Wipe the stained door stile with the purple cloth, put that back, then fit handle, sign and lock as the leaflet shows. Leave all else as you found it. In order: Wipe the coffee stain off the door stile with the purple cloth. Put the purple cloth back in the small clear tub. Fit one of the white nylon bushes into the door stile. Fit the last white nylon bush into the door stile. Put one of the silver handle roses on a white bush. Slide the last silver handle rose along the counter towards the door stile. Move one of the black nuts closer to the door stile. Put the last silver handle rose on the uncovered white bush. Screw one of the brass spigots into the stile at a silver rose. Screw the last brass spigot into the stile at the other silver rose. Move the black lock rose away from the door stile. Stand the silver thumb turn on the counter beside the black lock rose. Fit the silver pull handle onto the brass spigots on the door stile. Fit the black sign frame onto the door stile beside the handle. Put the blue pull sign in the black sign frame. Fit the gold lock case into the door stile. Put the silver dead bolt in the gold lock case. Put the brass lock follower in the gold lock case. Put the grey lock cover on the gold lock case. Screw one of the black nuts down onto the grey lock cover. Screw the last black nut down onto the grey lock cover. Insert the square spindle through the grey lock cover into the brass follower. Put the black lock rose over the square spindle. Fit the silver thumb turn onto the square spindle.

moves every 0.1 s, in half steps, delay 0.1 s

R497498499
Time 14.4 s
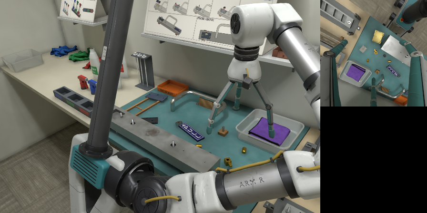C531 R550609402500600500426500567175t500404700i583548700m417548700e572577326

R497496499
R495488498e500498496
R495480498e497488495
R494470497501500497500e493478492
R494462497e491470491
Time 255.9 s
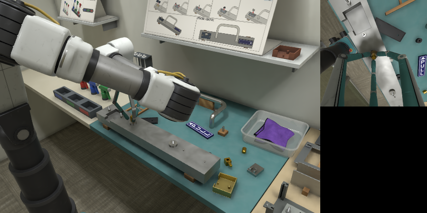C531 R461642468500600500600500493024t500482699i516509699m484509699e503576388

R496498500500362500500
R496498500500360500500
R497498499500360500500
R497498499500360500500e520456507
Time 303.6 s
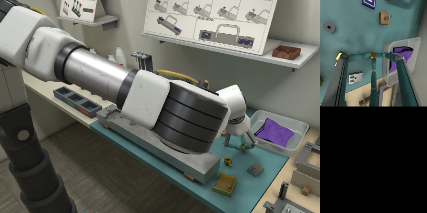C531 R566656431532589532588460525012t500484700i509506699m491507702e505552333

R484488516444456476500
R485486515444456481500
R483488514443456483500e519516565
R484488516442456486500
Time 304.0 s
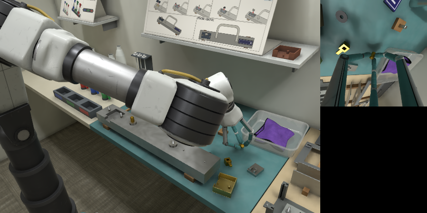C531 R564655432539592510570464562012t500484700i509506699m491507702e508557344

R483490514441456489500
R484488513441456491500
R484488513439456492500
R483490514440456494500
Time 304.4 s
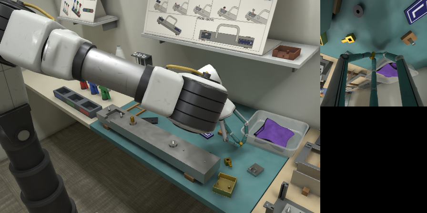C531 R563654433543590492552482584012t500484700i509506699m491507702e510559353

R484498513444462498500
R488512511454470500500
R490522507468480499500
R495526503
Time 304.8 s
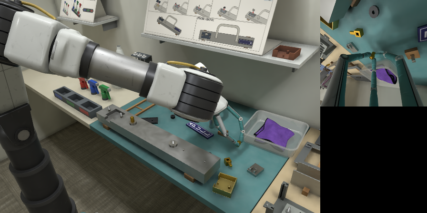C531 R561655434548584475531510594012t500484700i509506699m491507702e511562367

R496520500
R497510499497500499500
hold
R498498501500500500500
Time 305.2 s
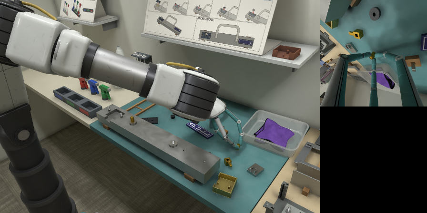C531 R561658434549583473530514595012t500484700i509506699m491507702e511564370

hold
hold
hold
hold
hold
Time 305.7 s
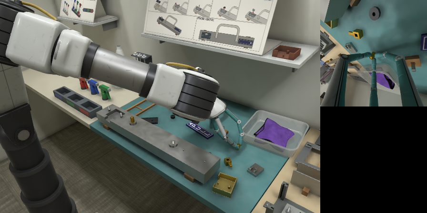C531 R561658434549583473530513595012t500484700i509506699m491507702e511564369

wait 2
R497502499
R499508498
R497514499
R498514501
R496510502
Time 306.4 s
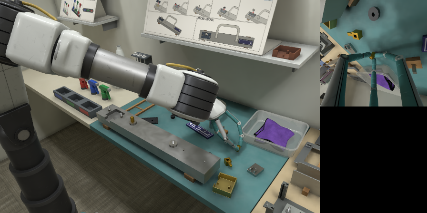C531 R561660434549583473530513595012t500484700i509506699m491507702e510565370

hold
hold
hold
Rt500495499i504502500m497502500
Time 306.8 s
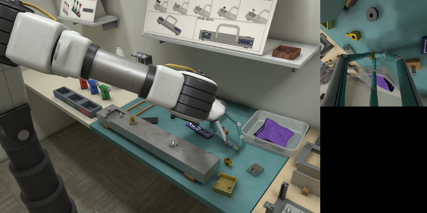C531 R561661434549583473530513595012t500484700i509506699m491507702e510565370

Rt500497499m495503500
Rt500497499m495503500
Rt500494500m498501499
Rt500494501m500499499
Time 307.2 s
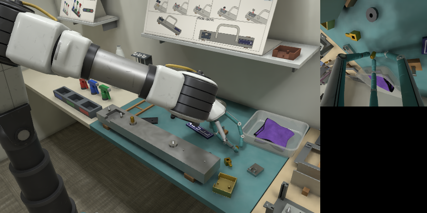C531 R561661434549583473530513595021t500480698i513508699m486509702e510565370

Rm501499498
Rm500499499
hold
Rt500501500m500500499
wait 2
R491478500497494504500t500504500i504502500m496502500e507484496
R485462501495488507500
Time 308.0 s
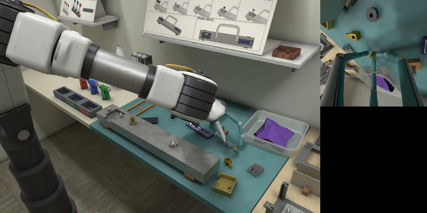C531 R561661434549583473530513595023t500476699i513508699m487508699e510565370

R487456500489470517500t500503500
R492466498480452527500
R500476496477438533500
R503482496476430536500
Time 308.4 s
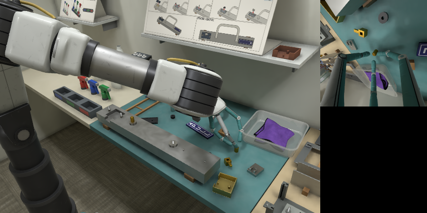C531 R559655434545586475510522597026t500480699i517510699m483510699e512561368

R504484495477428538500
R504484495479426537500
R505484497481426536500
R504486495484424534500e508466486
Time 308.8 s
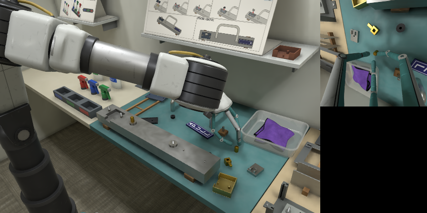C531 R560653433536591480466532588026t500480699i517510699m483510699e513555365

R504486495486422533500
R504486495487422530500
R504484495488422529500
R503486496490420528500
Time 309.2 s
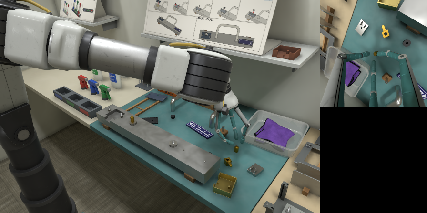C531 R560652433526596486427529561026t500480699i517510699m483510699e515550362

R504484495495420528500
R503486494496420527500
R504486495498418526500
R504486495500418525500
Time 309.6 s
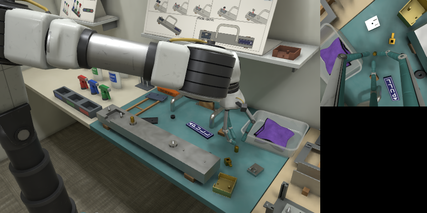C531 R561650433515598492404517521026t500480699i517510699m483510699e515547360

R504486495504418523500
R504488495504420520500e504484498
R504500495505430518500
R502514499505442513500
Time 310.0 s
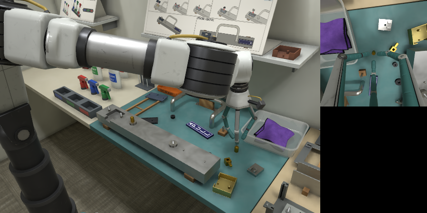C531 R561649432505600498403504476026t500480699i517510699m483510699e515544358

R499524498503462510500
R497522499502480504500
R497514499
hold
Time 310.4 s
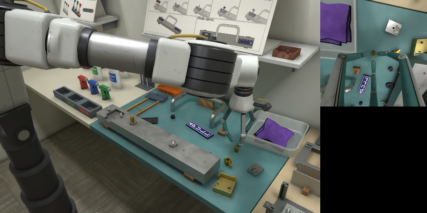C531 R561653432500600500410500456026t500480699i517510699m483510699e516545360

hold
hold
hold
R496512500
R496528500
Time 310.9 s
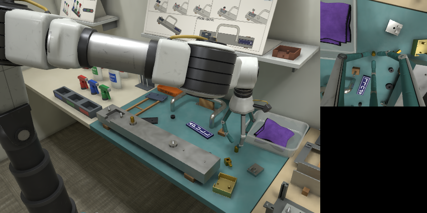C531 R561653432500600500410500456026t500480699i517510699m483510699e515545360

R496538500
R497538499
R497524499
R497512499
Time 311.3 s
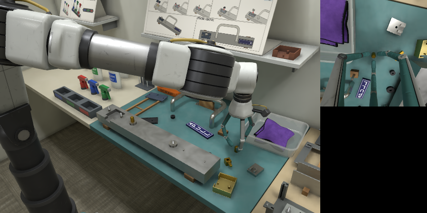C531 R561660432500600500410500456026t500480699i517510699m483510699e515548362

hold
hold
hold
Rt500503500i498499500m502499500
Rt500505500i497498500m504498500
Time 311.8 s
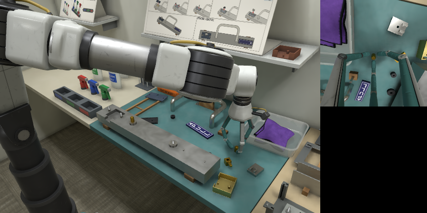C531 R561661432500600500410500456026t500480699i517510699m483510699e515549362

Rt500505500i497498500m504498500
Rt500505500i497498500m504497500
Rt500505500i497498500m504497500
Rt500505500i497498500m504497500
